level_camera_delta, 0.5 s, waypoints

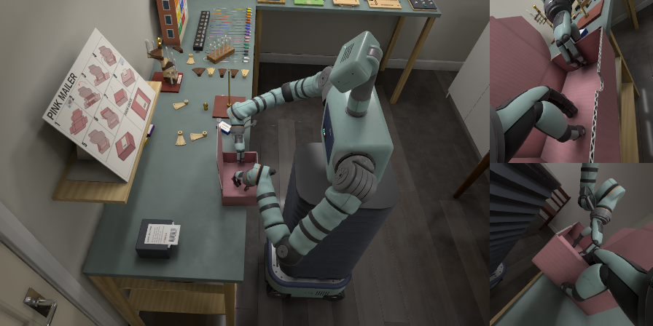R 10 1170 969, 0 98 -19, 3 -19 -98, 4, tips 13 31 103, 18 47 104, 3 48 104. L 18 1177 830, 0 100 0, 73 0 -68, 24, tips 12 -20 104, 18 -56 105, 4 -57 105. Base. Camera 2042, 2 78 63, 100 -2 0

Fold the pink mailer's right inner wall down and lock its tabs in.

R492499496500500500496t505527486i498485492m501495498 L491438501505498499501t502499500i500498500m500498500 B500500500
